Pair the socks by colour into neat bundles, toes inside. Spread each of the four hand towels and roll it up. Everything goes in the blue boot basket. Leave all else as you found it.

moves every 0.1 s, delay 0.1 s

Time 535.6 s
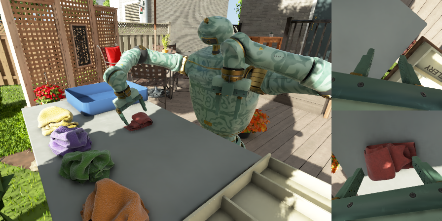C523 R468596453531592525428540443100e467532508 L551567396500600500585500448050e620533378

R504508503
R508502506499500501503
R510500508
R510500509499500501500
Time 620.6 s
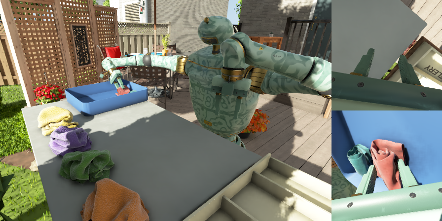C523 R426597568547575454446566552044e472550599 L551567396500600500585500448050e620533378

R496486504503500502500
R495481505504500503503
R495479506504500504500
R496481505505500506500
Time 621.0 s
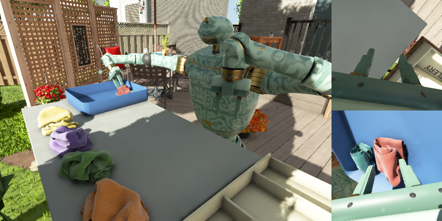C523 R424590570543579458443561556050e472549599 L551567396500600500585500448050e620533378

R498484502509499509500
R500486500512499512500
R501487500513500513500
R501487500513500513500
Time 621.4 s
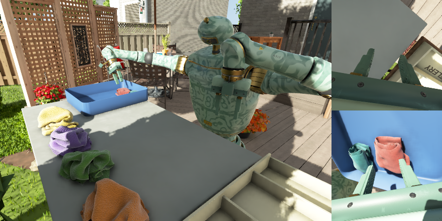C523 R424583571529592472434540564050e476548603 L551567396500600500585500448050e620533378

R500486500513500512500
R500488500510500510500
R500494500
hold
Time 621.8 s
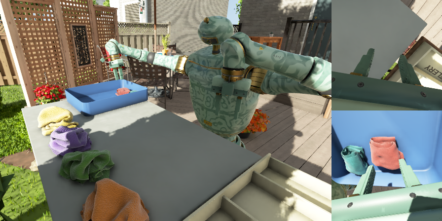C523 R423579571515598485430521568050e478549605 L551567396500600500585500448050e620533378

hold
R501500500500500500500
R501499500
hold
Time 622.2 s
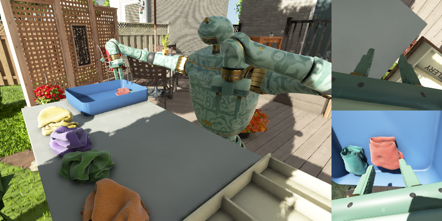C523 R423579571515598485430521568050e478549605 L551567396500600500585500448050e620533378

R501498495500497501500 L491500500499502501500
R502494485500491504500 L472500498497506502500
R503492478500486506500 L458500496495509503500
R503491475501484507500 L453500496494509504500
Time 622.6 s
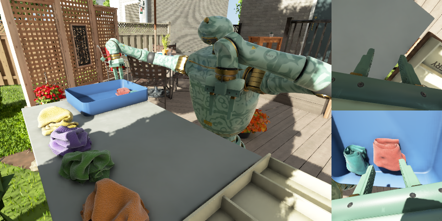C523 R424577565512599487421517559050e478548605 L540568395497600497581500442050e610532377

R503490475501485507500 L453500497494509505500
R503490475500485507500 L453499497494510505500
R503490475500485507500 L452499497494510505500
R503490475500485507500 L452500497494510505500
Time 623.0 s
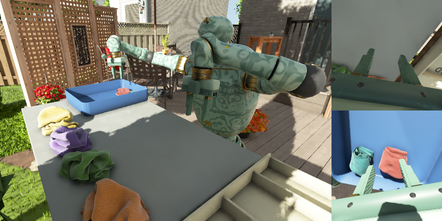C523 R425573554503600491408507540050e475546602 L520568394491599489572499431050e593532378

R504490475500485507500 L452500496494510505500e461512507
R504490475500485507500 L453499497494510505500
R503490475500485507500e494492493 L452499497494510505500
R503490475500485506500e494491491 L452499497494510505500
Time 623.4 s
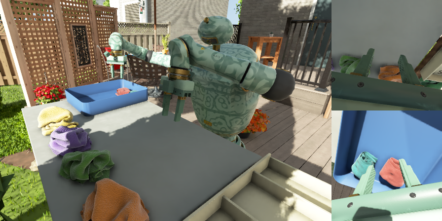C523 R427569542494599491402496517050e472543599 L498568393483597483561497421050e576536382

R504490475500485506500 L453500497494510505500
R503491475500485507500 L452500497494510505500
R503492479500487506500 L461499498495508505500
L481499499
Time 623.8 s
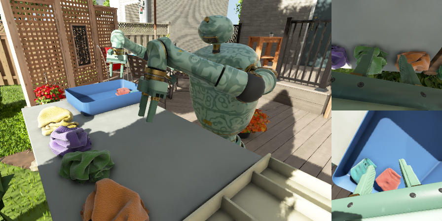C523 R428565532487599490401486495050e469541594 L479568392475595479549494413050e561540390

R502498498
hold
hold
R502499492500493502500 L496503495499497502497
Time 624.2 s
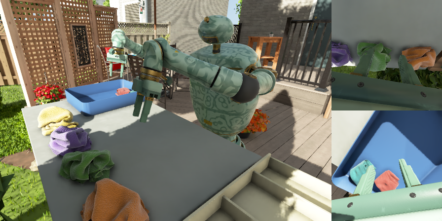C523 R428565531487599489401486494050e469541594 L478568392473594479549494413050e561541390

R505499484501486504500 L493507490498495503500
R506500480502483504500e496493493 L492509488498494504500e499504499
R506500480502483504500 L492509488499493505500e497510499
R506498481501483504500 L492508488499493505500
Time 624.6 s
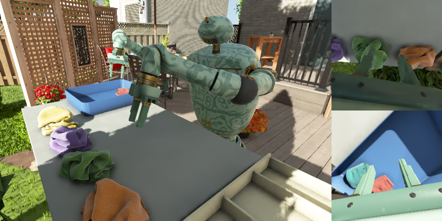C523 R430565524483598488406481471050e467538591 L474572387471592474557495418047e560544390

R506499481501483504500 L491509488498494504496
R506499481501484504500 L491508488498494504500
R506499481501484503500 L492509489498494504500
R506499481501483503500 L492509488498494504500
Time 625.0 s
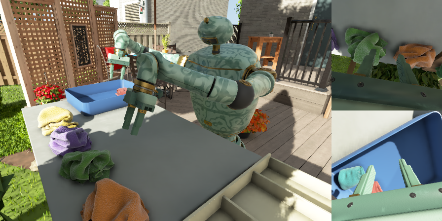C523 R433565515481597486418476448050e465537587 L470577381468590469565497424043e558547391

R506499480501483504500 L492509488498493505497
R506500481501484504500 L492509488498493505500
R506500481501484504500 L492509489499494504500
R506499482502484504500 L493510490499495503500
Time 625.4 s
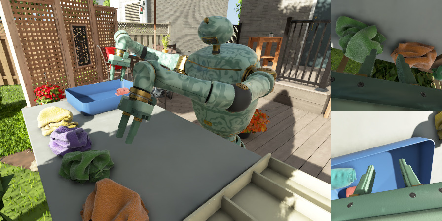C523 R435565506479596483435473429050e463535582 L466581376466587464572500431040e556550393

R507498484503483505500 L494511492498496502500
R508499485503484505500 L494512493498496501500
R508499485503484504500 L493512494499496501497
R508499485503484504500 L493512493499496501500
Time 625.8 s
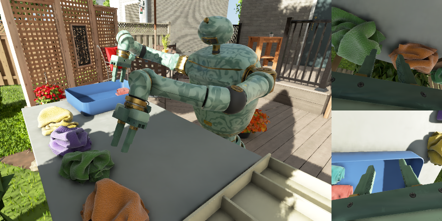C523 R438565499477596482457474414050e461533577 L463586373467586460576500436037e554552395

R508499484503484504500 L493513493498496501500
R508499484503484504500 L494513493498496501500
R507499485502484504500 L494513494499496502500
R508499485502484504500 L494512493499496502500
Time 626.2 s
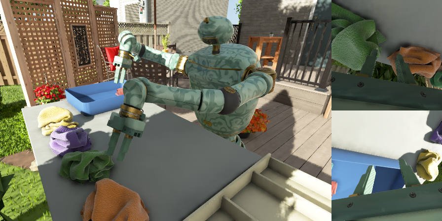C523 R442565492475595481482476405050e460531572 L460593369468584457580500441037e550555399

R508499485503484504500 L493512493498496501500
R508499484503484505500 L493512493498496501500
R507500485503485504500 L494511494499496501500
R505500492502491502500 L497506497499497501500
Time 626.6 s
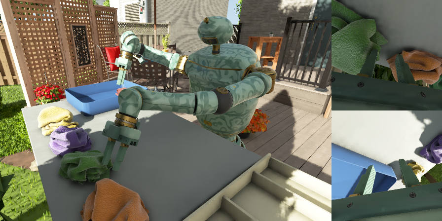C523 R445565485474594479507480402050e459529567 L457598366470583453584500446037e545556404

R502499498
hold
L501500500
hold
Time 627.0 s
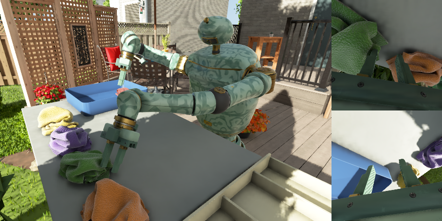C523 R445565484474594479509481402050e459529566 L457599366470583452585500447037e545556404

L500499500
hold
L499503501502500502500
L498509500504500505500
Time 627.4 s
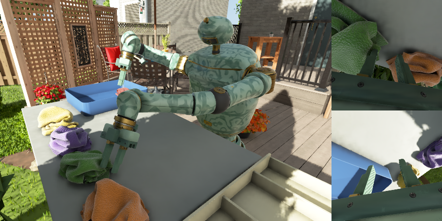C523 R445565484474594479509481402050e459529566 L456600366469583453585501447037e545557404

L497512499504500506500
L496512500504501507500
L497509500503501505500
L499504500
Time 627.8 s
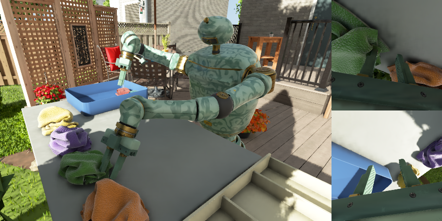C523 R445565484474594479509481402050e459529567 L455604366461582458584512446037e548560402

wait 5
L501502500
hold
L500502500500499499500
hold
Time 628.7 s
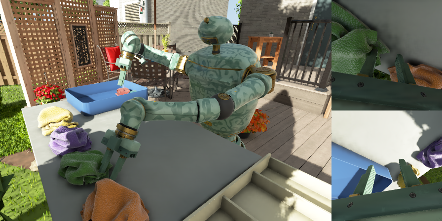C523 R445565484474594479509481402050e459529566 L455605366461582458584513446037e548561402

L501502501500500499495
L500502501
L500503500500500499496
L499502501
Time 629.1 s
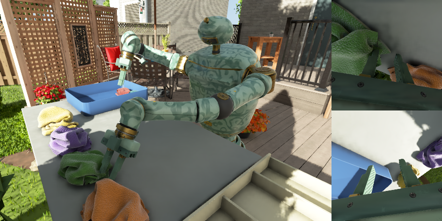C523 R445565484474594479509481402050e459529567 L454605366461582458584512447029e547561402

L499502501500500499497
L499502501
L499502501500499499496
L499503501
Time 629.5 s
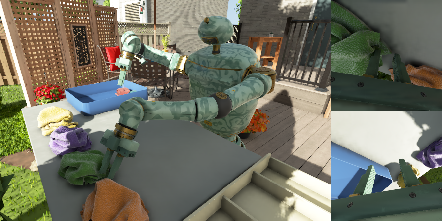C523 R445565484474594479509481402050e459529566 L453605367461582458584512447022e546560404

L499503501500500499496
L499502501
L499502501500500500496
hold
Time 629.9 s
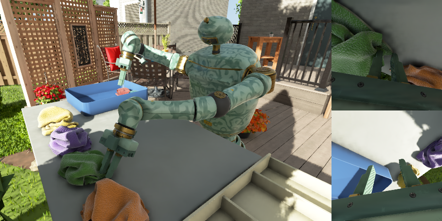C523 R445565485474594479509481402050e459529566 L453605367461582458584512447014e546560404

L499503501500500499495
L498502502
L498502502501500499493
hold
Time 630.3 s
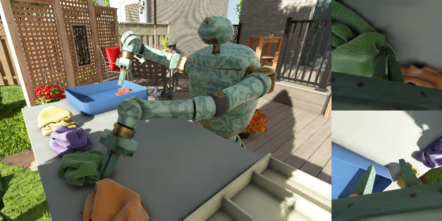C523 R445565485474594479509481402050e459529566 L452605368461582458584513447000e544560406

L499502501
L499502501
L499502501
hold
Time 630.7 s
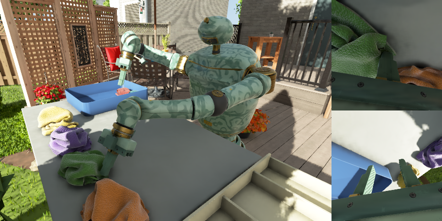C523 R445565484474594479509481402050e459529566 L452605368461582459584513447000e544560407

hold
L500495500500500500512
L500491501500500500520
L503493500502500503500
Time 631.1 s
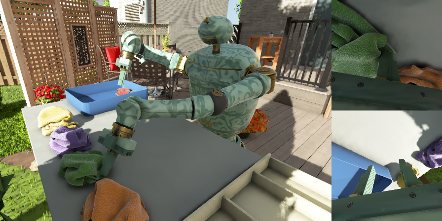C523 R445565484474594479509481402050e459529567 L451604368461582459584513447020e544559406

L507496499504500506508
L509498497505500508500
L509498498505500509508
L508498499505500508500
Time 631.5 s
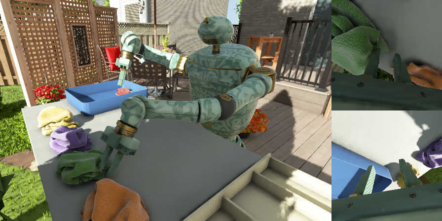C523 R445565484474594479509481402050e459529567 L454602367454581463582524448036e553562397

L507498498505501507500
L505499499503501505500
L502499500501500502500
hold
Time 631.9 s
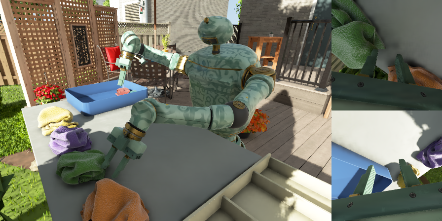C523 R445565484474594479509481402050e459529567 L456602367446578468579534449036e558565393

hold
hold
L500502502
L498504503
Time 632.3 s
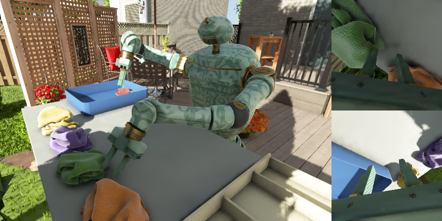C523 R445565484474594479509481402050e459529566 L456602367447578468580534450036e558565393

L497504504
L498503504
hold
L500500501
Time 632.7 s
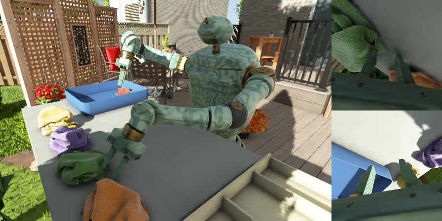C523 R445565484474594479509481402050e459529566 L455604368447578468580534450036e557565394

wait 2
L502490505498502499508
L503481509495505498516
L504478510494506498500
L505478510494506497508
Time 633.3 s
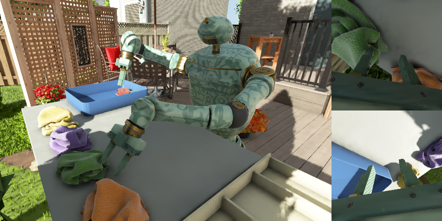C523 R445565484474594479509481402050e459529567 L456599371446578467578530444052e558563392

L504478510494506497500
L502479510494506497505
L497486511493507497500e496489501
L491492512492509497505
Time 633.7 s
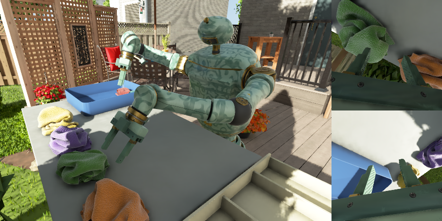C523 R445565484474594479509481402050e459529566 L457590375446576464573521435065e558559392

L488495513491509497500
L488496513490509497505
L488495513490509497500
L489496511491509498500
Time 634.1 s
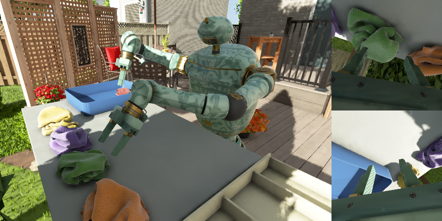C523 R445565484474594479509481402050e459529566 L451588381445574461563507423075e554557395

L489504505494506499500
L490512497
L491516494
L491516493
